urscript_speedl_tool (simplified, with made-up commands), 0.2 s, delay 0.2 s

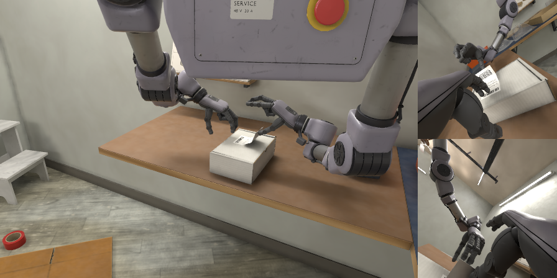R 170 353 936, -78 44 44, -38 -90 22, 96, tips 16 -8 124, 26 105 124, 5 106 126, -11 40 66, -27 38 59. L 55 421 989, 23 97 -7, -93 24 29, 72, tips 15 -3 124, 24 -90 125, 5 -91 125, -11 -40 66, -27 -38 60. Base. Camera 1350, 1 42 91, 100 -2 0

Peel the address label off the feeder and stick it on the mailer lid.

right: speedl(in_tool([0.003, 0.017, 0.023, 0.00, 0.00, 0.00]), a=5)
right: rq_move(1)
right: set_thumb([0.000, 0.000, 0.000])
right: set_index([0.000, 0.000, 0.000])
right: set_middle([0.000, 0.000, 0.000])
right: set_ring([0.000, 0.000, 0.000])
right: set_little([0.000, 0.000, 0.000])
left: speedl(in_tool([0.000, 0.000, 0.000, 0.00, 0.00, 0.00]), a=5)
left: rq_move(64)
left: set_thumb([0.000, 0.000, 0.000])
left: set_index([0.000, 0.000, 0.000])
left: set_middle([0.000, 0.000, 0.000])
left: set_ring([0.000, 0.000, 0.000])
left: set_little([0.000, 0.000, 0.000])
set_base([0.000, 0.000, 0.00])
